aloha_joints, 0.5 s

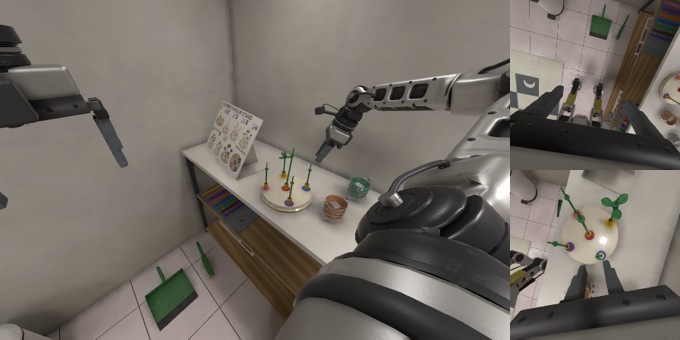R joints 35 114 -55 87 -51 63 -57, 312 -596 199, 30 16 -94, 46 -89 0, 30. L joints 125 9 -95 80 124 -97 71, 404 -14 372, 0 0 -100, 0 -100 0, 110. Torso joints 415. Base. Head -45 35. Camera 103 -62 505, 58 -58 -57, -71 -71 0
[2.179, 0.160, -1.663, 1.389, 2.161, -1.688, 1.238, 1.00, 0.603, 1.994, -0.952, 1.514, -0.890, 1.099, -0.997, 0.27, 0.415, 0.000, 0.000, 0.000, -0.785, 0.610]

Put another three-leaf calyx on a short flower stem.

[2.182, 0.161, -1.661, 1.395, 2.162, -1.687, 1.242, 1.00, 0.607, 1.998, -0.957, 1.517, -0.886, 1.097, -1.000, 0.27, 0.415, -0.082, 0.000, -0.002, -0.785, 0.609]
